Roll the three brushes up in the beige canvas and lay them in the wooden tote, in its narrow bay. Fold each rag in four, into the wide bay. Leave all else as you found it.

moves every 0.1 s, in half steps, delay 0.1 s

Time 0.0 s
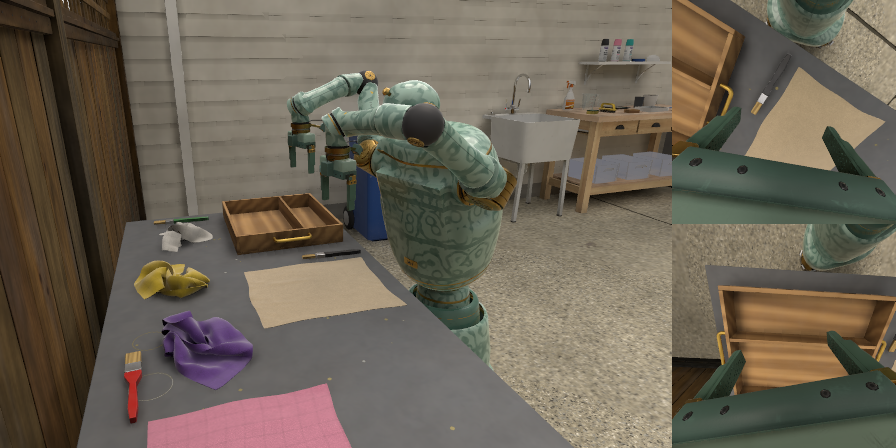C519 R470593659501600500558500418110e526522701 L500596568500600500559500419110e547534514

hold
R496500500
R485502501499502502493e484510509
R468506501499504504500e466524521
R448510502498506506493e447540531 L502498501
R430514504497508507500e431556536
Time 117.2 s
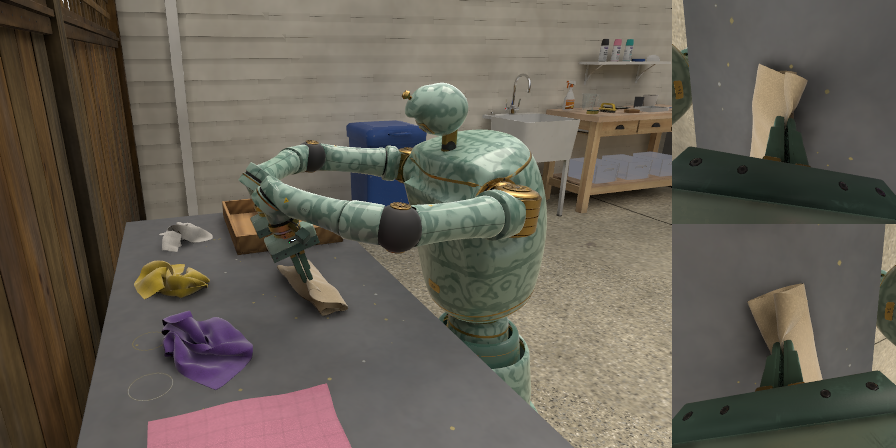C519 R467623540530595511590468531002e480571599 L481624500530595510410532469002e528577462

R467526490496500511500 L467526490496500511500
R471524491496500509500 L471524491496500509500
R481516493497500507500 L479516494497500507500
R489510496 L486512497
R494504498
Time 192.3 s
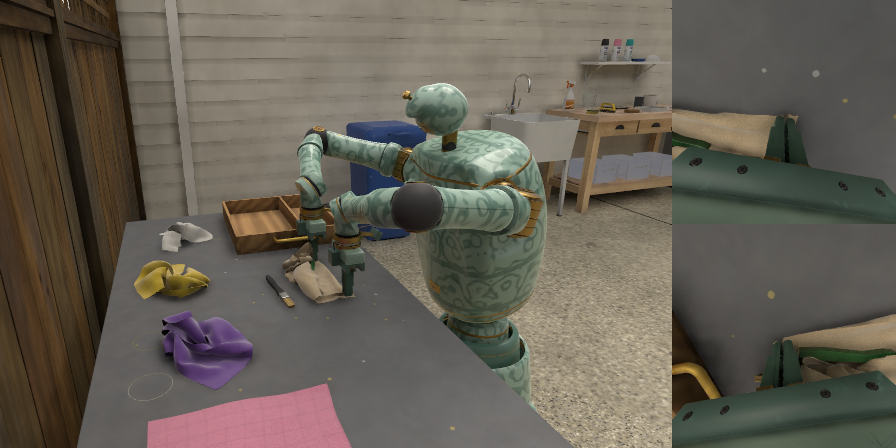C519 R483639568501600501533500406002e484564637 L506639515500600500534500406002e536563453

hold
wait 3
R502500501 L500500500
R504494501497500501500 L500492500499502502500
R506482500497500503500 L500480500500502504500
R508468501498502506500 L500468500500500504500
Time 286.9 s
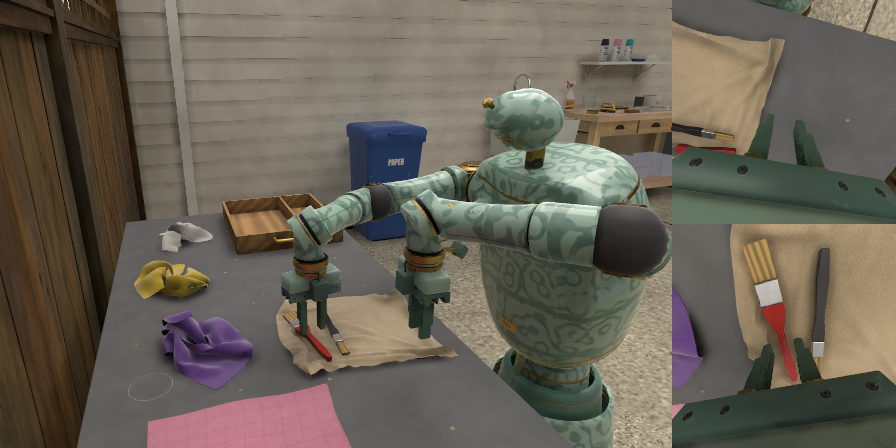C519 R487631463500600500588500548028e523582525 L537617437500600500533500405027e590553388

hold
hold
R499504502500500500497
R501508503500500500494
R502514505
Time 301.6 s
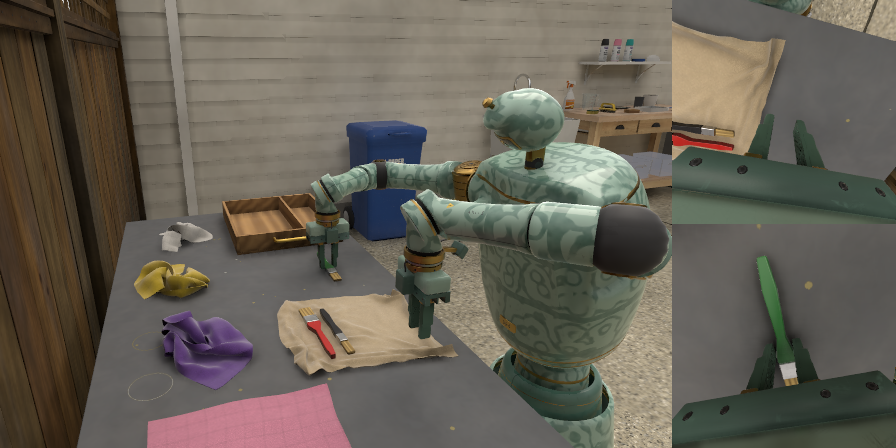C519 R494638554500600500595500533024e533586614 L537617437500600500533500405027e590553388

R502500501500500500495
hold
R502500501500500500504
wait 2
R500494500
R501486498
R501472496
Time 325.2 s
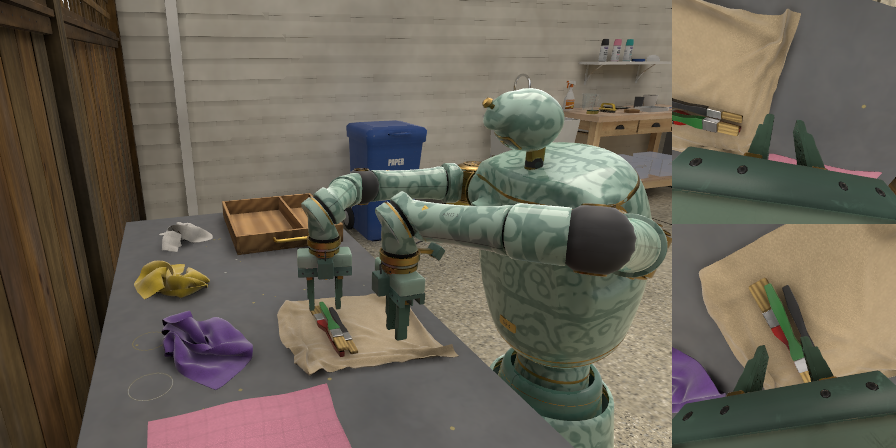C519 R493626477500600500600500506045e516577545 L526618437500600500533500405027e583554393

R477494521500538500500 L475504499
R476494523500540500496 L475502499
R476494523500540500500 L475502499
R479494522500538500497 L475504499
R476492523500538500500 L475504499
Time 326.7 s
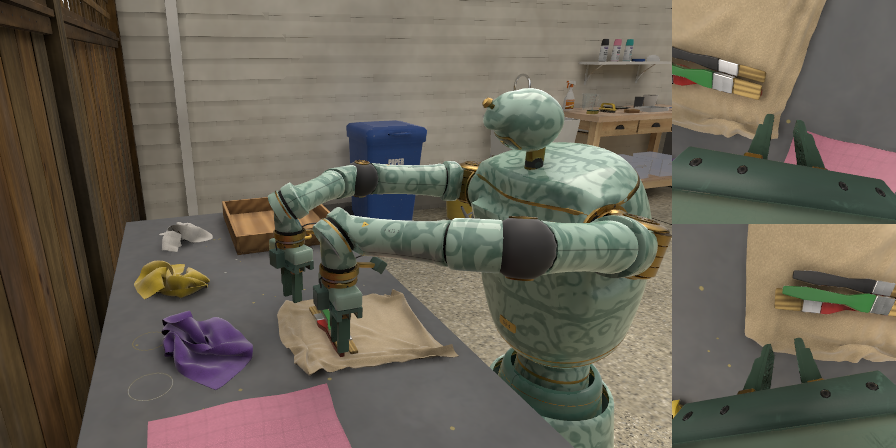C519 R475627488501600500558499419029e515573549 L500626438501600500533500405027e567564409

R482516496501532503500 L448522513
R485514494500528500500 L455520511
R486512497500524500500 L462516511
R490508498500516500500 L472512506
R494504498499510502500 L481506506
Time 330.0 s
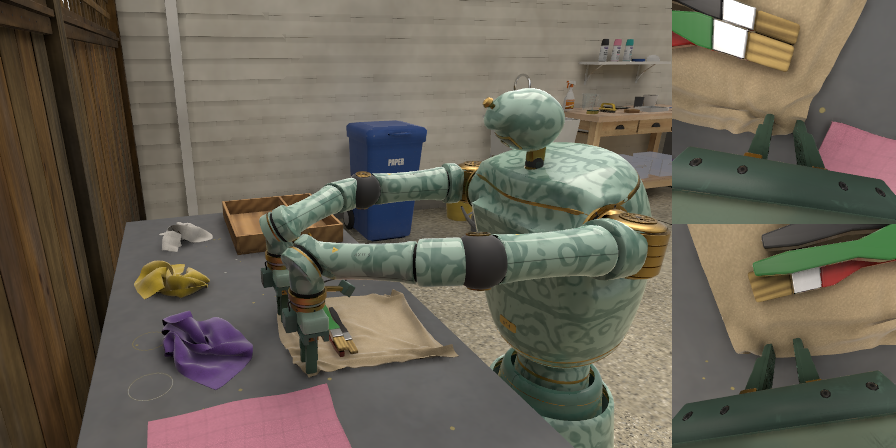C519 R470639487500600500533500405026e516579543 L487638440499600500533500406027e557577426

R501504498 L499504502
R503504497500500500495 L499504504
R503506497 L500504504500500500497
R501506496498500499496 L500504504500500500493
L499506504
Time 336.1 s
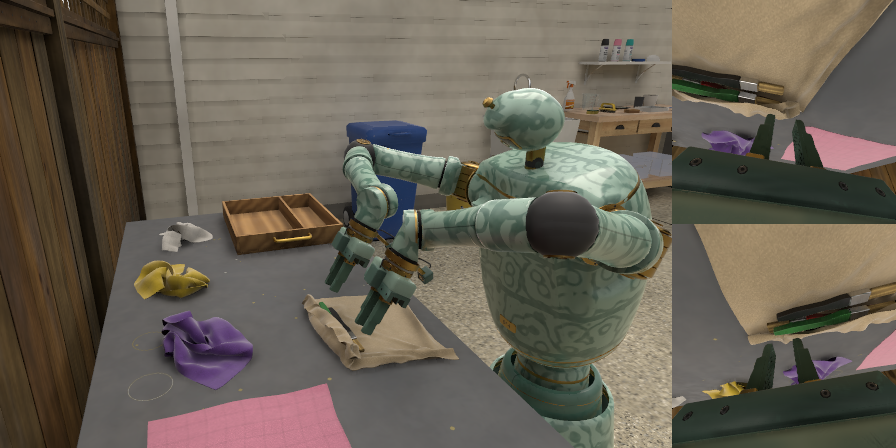C519 R497623494453587484533500406025e516564574 L512623450453587484533501405025e576552402

R495498496501500496505 L496498500501500496505
R488498491504500491517 L489498502502500490516
R478498485506500483500 L478498502504498482500
R468498482507500477512 L469498503507498477512
R465496478508500473500 L464496504508500473500
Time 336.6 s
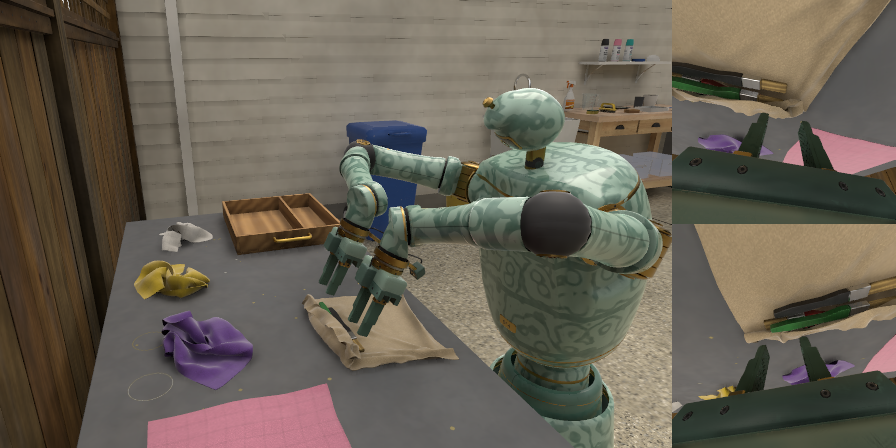C519 R493623491460591487533501406053e516564571 L509623450461591486534500406052e574553403

R462496477509500471506 L463496503509500471506
R459500478509500471500 L460500500509500471500
R458506480509500471500 L456506496509500471500
R459514484508500473500 L454510491508500473500
R458522486509500476500 L456514487509500476500
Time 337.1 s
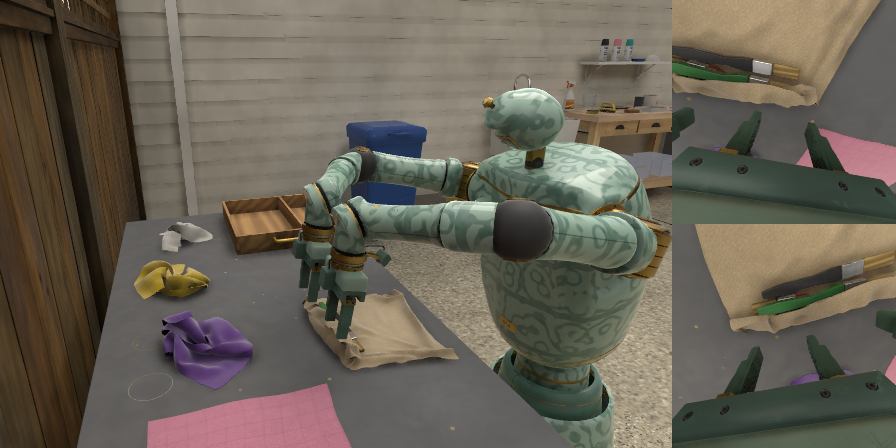C519 R483623485486599495533500406060e515566558 L498624450486599494533499406059e566558412

R466526489507502481500 L464518488508500479500
R478526492505502487500 L474520490505500487500
R490526498502500494500 L489522496500500494500
R499528502501500498500 L500524500
R504528501 L504524501
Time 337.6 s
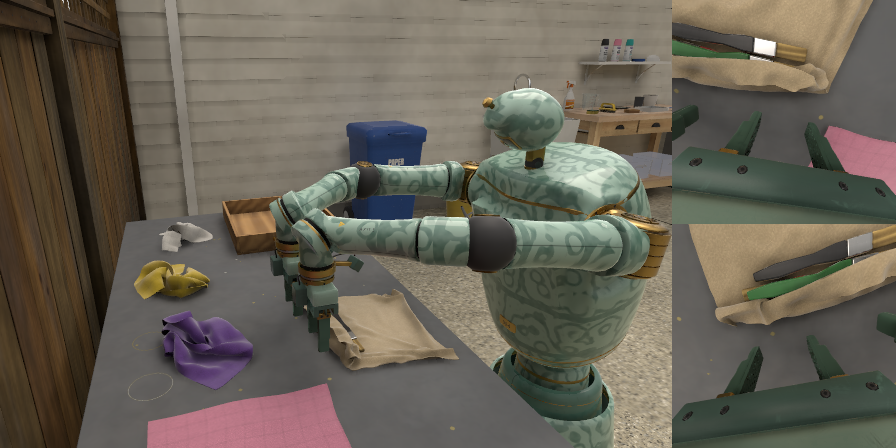C519 R477630483500600500533500406060e516573544 L491629448501600500532499405059e559568424

R504526501 L504522500
R504520501 L504516500
R502512501 L502510501
L502504501
hold
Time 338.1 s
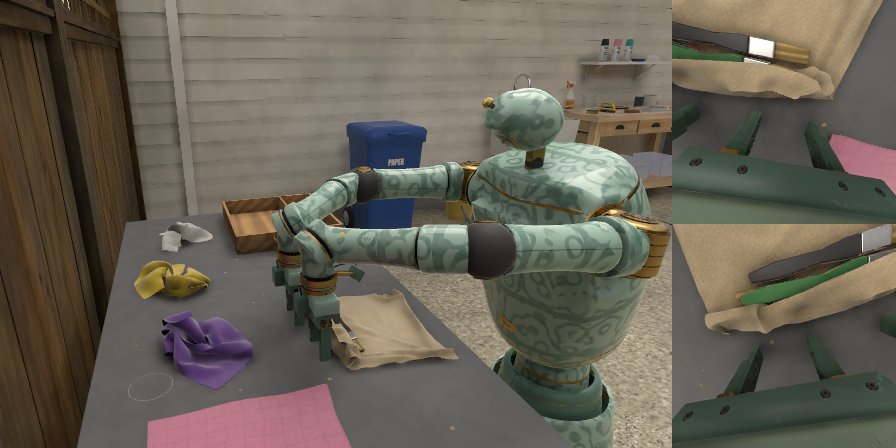C519 R477636483500600500533500406060e516576544 L492634448500600499533499406059e559570423

hold
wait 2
R506498502 L504498501
R509498504 L507496503502500501500
R511496504 L509496504
R511496504 L509496504
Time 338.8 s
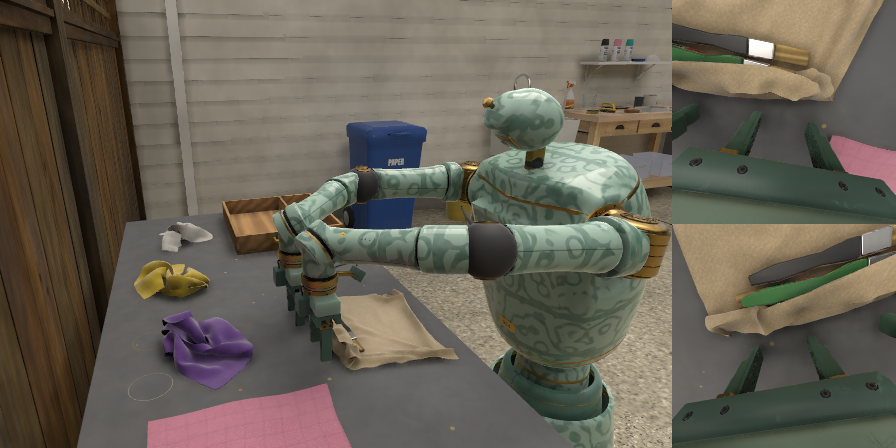C519 R478636484500600500533500406060e516576545 L492634448500600500533500406059e559570422

R511496504 L510496502
R511496504 L510496502
R513494505 L509496504
R511494504 L509496504
R511494504 L509494504
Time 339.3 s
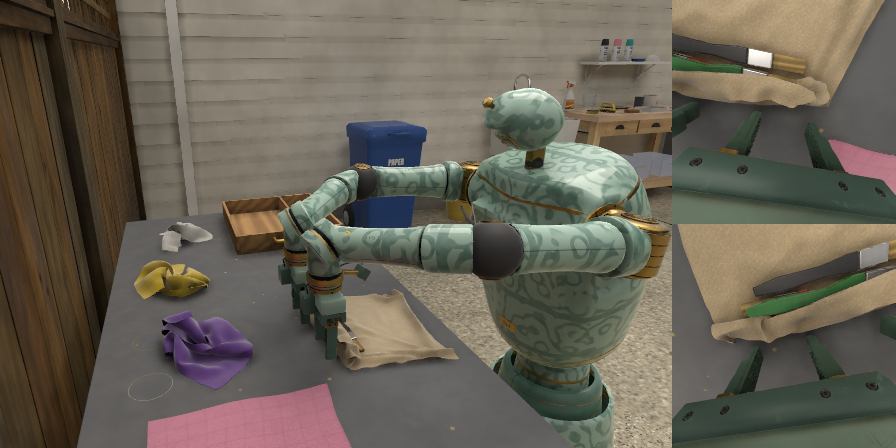C519 R481635485500600500533500406060e515575549 L495633449500600500533500406059e560569419

R511494504 L508494501
R511492504 L507494503
R509490504 L507496503
R509490504 L507494503
R510490502 L507494503
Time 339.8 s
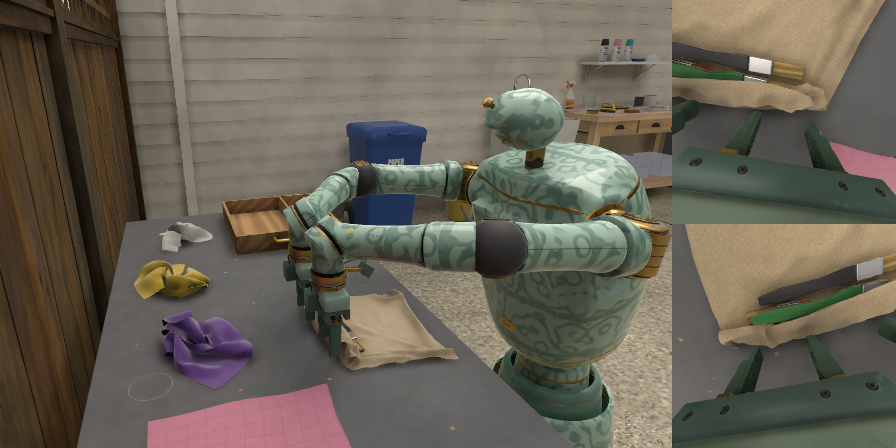C519 R483633486500600500533500406060e515573551 L496632449500600500533500406059e561567418

R510492502 L507494503
R509492504 L509496504502498501500
R511492504 L510496502
R513494505 L512496502500500500500
R513496505 L511496504
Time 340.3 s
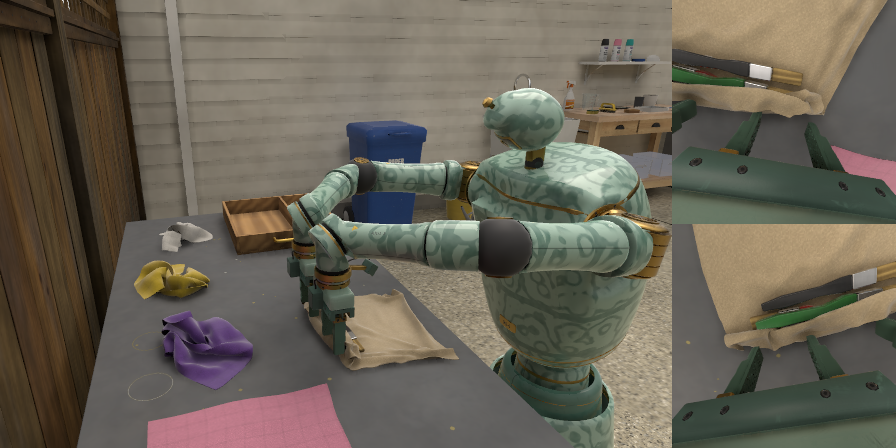C519 R485632486500600500533500406060e515572553 L498632450500600501534501406059e562567417

R511496504 L511498504
R512496502 L511498504
R512496502 L513498505
R513496505 L513498505e503488497
R513496505 L514498503
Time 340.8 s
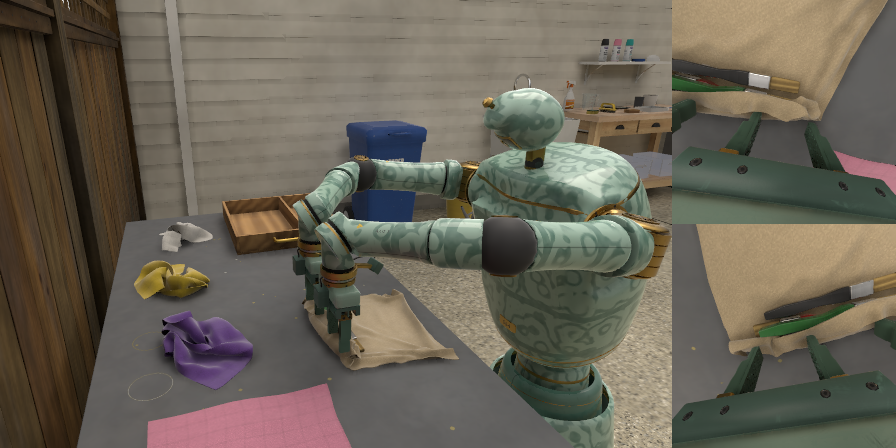C519 R488631487500600500533500406060e514571555 L501631451500600500533501406059e563565415

R511498504 L512498502
R512498502e500492504 L512498502
R514500503e502490507 L513498505
R514498503 L513498505
R511498504 L513500505
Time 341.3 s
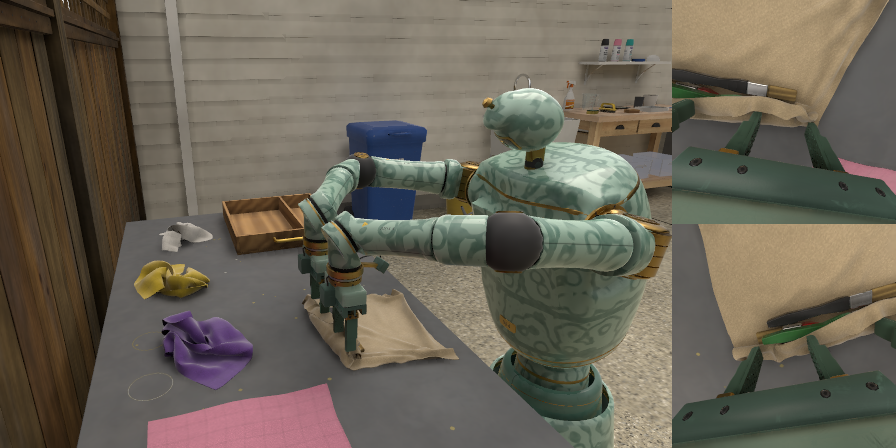C519 R491631488500600500533500406060e514569557 L504631452500600500533501406059e564563414

R511498504 L512500502
R511500504 L512498502
R513498505 L513498505
R513498505 L513498505
R513498505 L512498502
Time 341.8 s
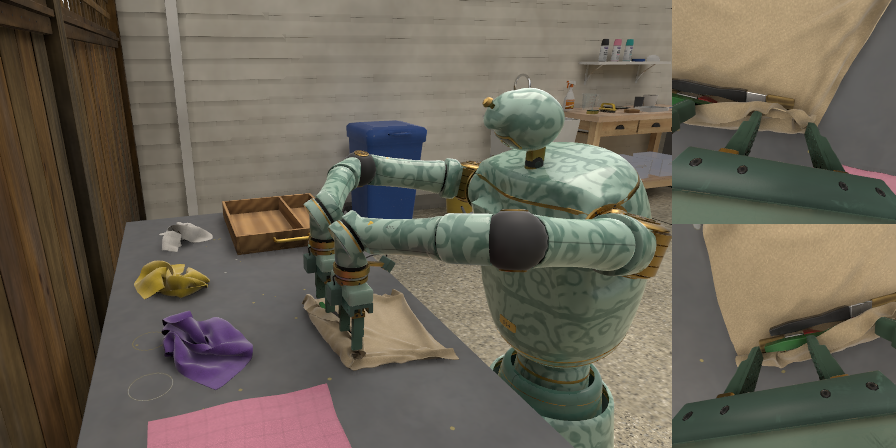C519 R494631490500600500533500406060e515569559 L507631453500600500533500406059e565562412

R514500503 L512500502
R512500502 L513500505
R511500504 L513500505
R513500505 L511500504
R513500505 L511500504
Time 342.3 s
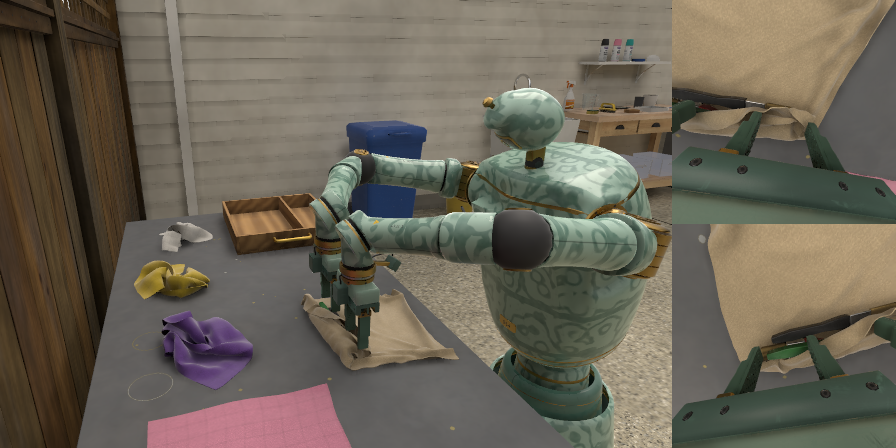C519 R497631491500600500533500406060e514568560 L510631454499600500533500406059e566561411

R511500504 L514500503
R511500504 L514502503
R514502503 L513502505
R512502502 L511502504
R511502504 L511502504
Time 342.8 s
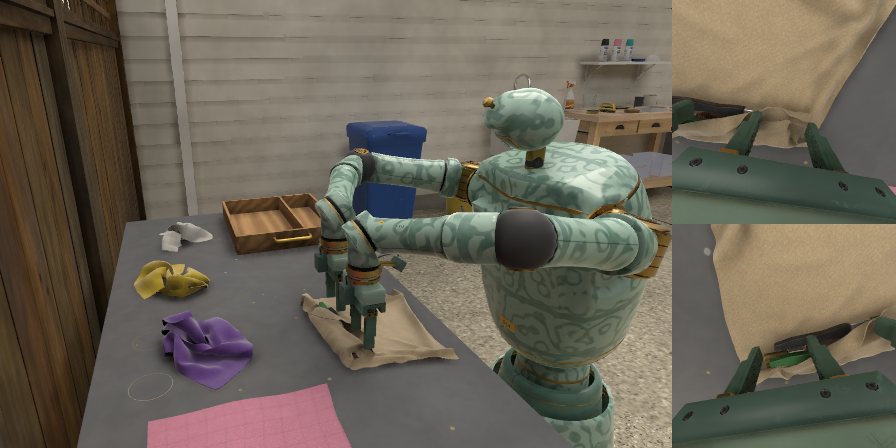C519 R500632492500600500533500406060e515568562 L513632455500600500533500406059e567561410

R511502504 L511502504
R511502504 L511502504
R511500504 L511502504
R513500505 L512502502
R512500502 L510500502
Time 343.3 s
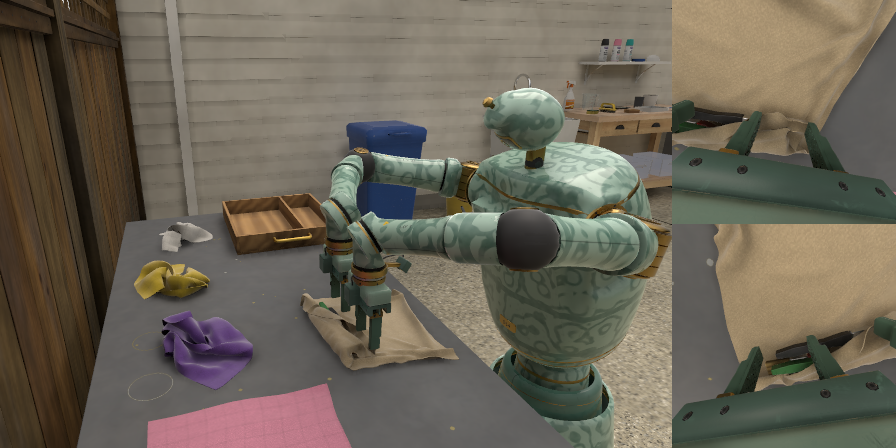C519 R503632493500600500533500406060e515568564 L516633456500600500533500406059e568561409

L507500503
R502500501
hold
L500498500
R500496500500500500503 L500496500500500500497
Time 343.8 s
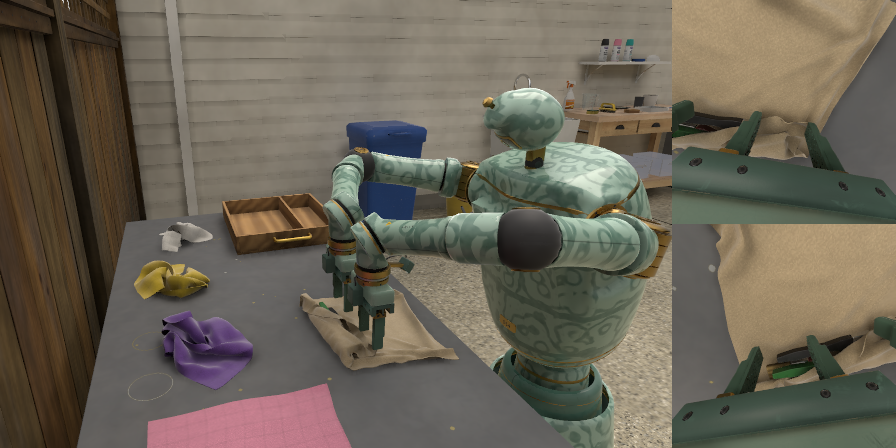C519 R504633493500600500533500406060e515568564 L517633456500600500533500406059e568560408

R497490503 L503488499
R492480505500500500503 L508478497500500500494
R483466511 L514466492500500500496
R475462510498500499500 L521462491500500500496
R463470503 L531466492
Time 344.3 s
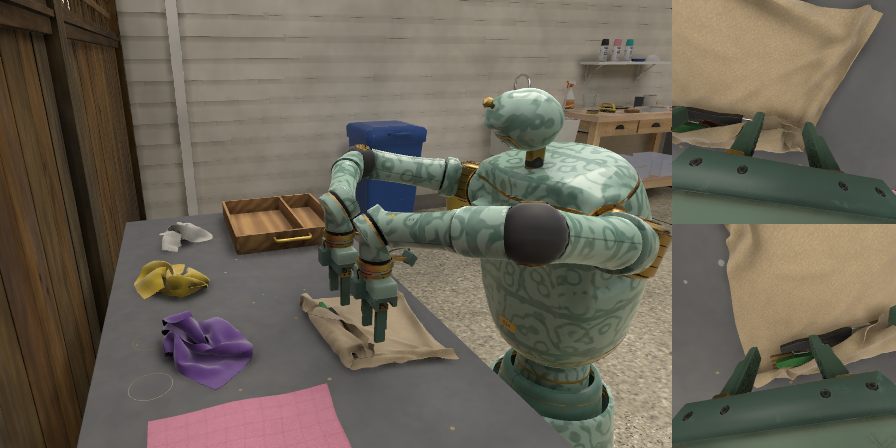C519 R501628494500600500533500406066e515566565 L518628455500600500533501406052e569558407

R451484494 L541474494499500497493
R442496484 L549482495499500497494
R437504480500500500503 L555490495501500498493
R435506480 L559492497500500500494
R438508479 L557492496500500500494
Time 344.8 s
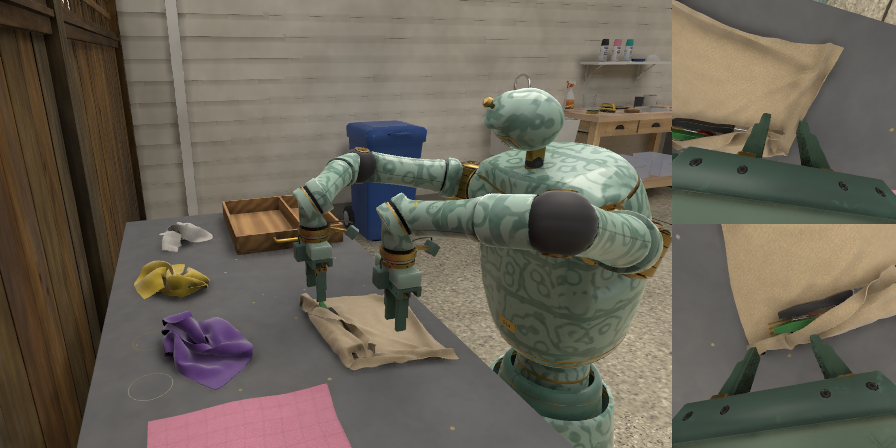C519 R487626491501600500533499406069e515567559 L530623454500600500533500406034e576552402

R449514483 L548492497
R462520488 L539496500
R479528494 L527498502
R491532496 L516498502
R498534499 L512498502
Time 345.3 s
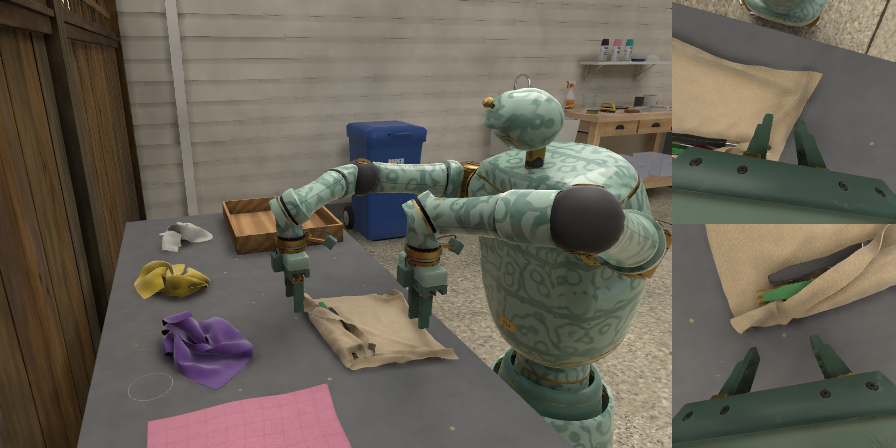C519 R476632488501600499533499406069e515573548 L540622454500600500533500406030e582549397

R502530501 L509498504
R504522501497500501500 L506498502
R502512501 L504498501
R500504500
L502500501
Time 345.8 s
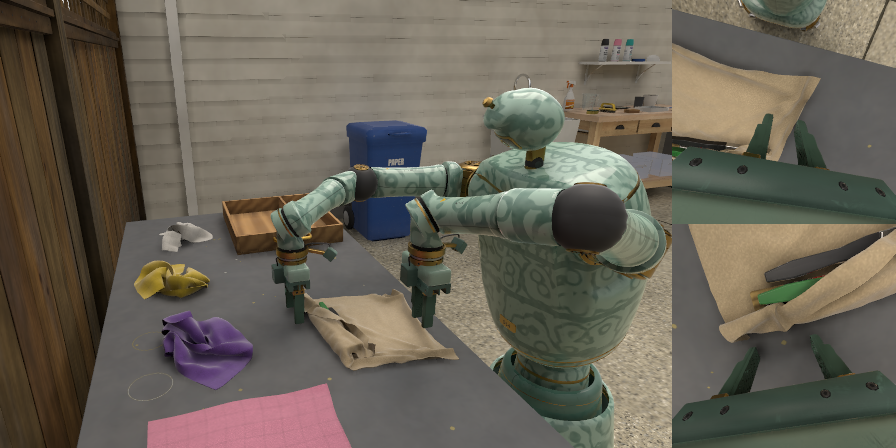C519 R476637488501600498533498406069e515576549 L542622454500600500533500406030e582549397

hold
hold
R504498501
R507498503
R509498504
R511498504498500499500
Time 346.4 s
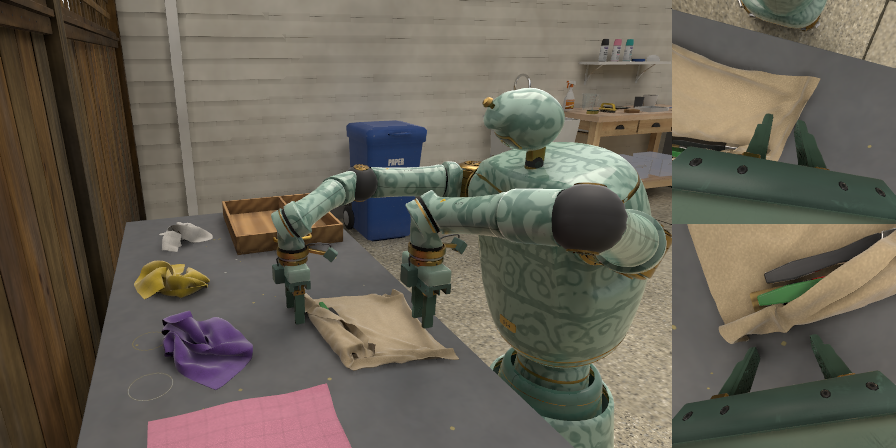C519 R477637488501600498533498406069e515576550 L542622454500600500533500406030e582549397

R511496504
R513496505498500499500
R513496505496500499500
R511496504
R512496502494500498500
